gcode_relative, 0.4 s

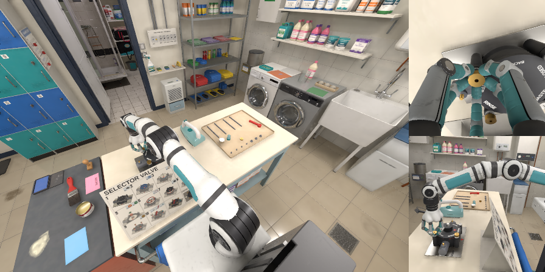R 781 146 103, 1 -1 -100, -93 -37 0, 25, tips 0 -20 146, 18 -6 146, 11 17 146, -13 17 146, -19 -6 146. Base. Head -33 44. Camera 11 143 856, 59 -39 -70, -55 -83 0

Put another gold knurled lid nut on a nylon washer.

G91 G1 X-0.1 Y0.7 Z0.1 A0.0 B0.1 C4.2 S35.1
M100 (thumb) 0.0 -7.1 0.3
M100 (index) 7.7 -2.9 0.2
M100 (middle) 4.4 6.0 0.8
M100 (ring) -3.8 6.1 -0.2
M100 (little) -6.2 -2.6 0.7
